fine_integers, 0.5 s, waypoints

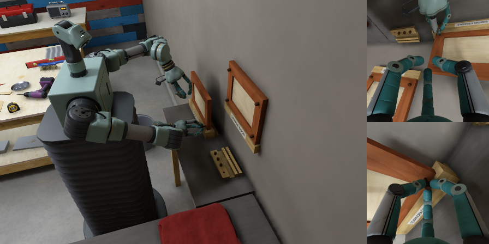R 524 106 866, 96 17 -20, -20 -3 -98, 10, tips 0 -13 147, 11 7 146, -11 6 147. L 455 116 1089, 43 -25 -87, -35 84 -41, 19, tips 0 18 147, 15 -8 147, -15 -9 146. Base. Camera 366 -965 1841, 5 76 -65, 99 -11 -5
52394,10624,86621,-14442,12199,-9891,1015,0,-1301,14663,1140,670,14601,-1132,638,14668,45468,11571,108930,-6293,26506,-4971,1895,0,1794,14667,1478,-846,14683,-1508,-878,14641,0,0,0

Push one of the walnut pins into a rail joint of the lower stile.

53638,10815,86715,-14458,12190,-9899,0,0,-814,14448,740,365,14400,-599,299,14427,45483,11570,108926,-6289,26507,-4958,1928,0,1782,14615,1514,-857,14697,-1526,-881,14661,4,-14,-1
